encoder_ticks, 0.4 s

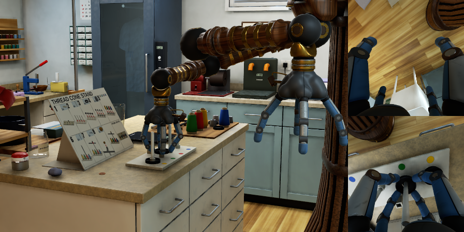R joints 1 69 -87 77 69 -88 58, 645 182 911, 0 0 -100, 95 31 0, 52, tips 0 -37 176, 36 0 176, 0 35 176, -36 0 176. L joints 27 84 86 119 -87 -96 -56, 150 747 1098, 0 0 -100, 0 -100 0, 195, tips 0 110 179, 110 0 179, 0 -110 179, -110 0 179. Torso joints 405. Base. Camera 248 2052 1376, 18 -97 -17, -98 -18 0
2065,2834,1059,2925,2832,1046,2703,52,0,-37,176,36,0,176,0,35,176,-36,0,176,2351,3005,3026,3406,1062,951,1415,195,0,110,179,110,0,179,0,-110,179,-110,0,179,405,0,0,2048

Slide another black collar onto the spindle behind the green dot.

2063,2827,1043,2912,2828,1068,2699,38,0,-32,174,24,1,172,-1,25,172,-25,0,172,2351,3005,3026,3406,1062,951,1416,195,0,110,179,110,0,179,0,-110,179,-110,0,179,405,0,0,2048
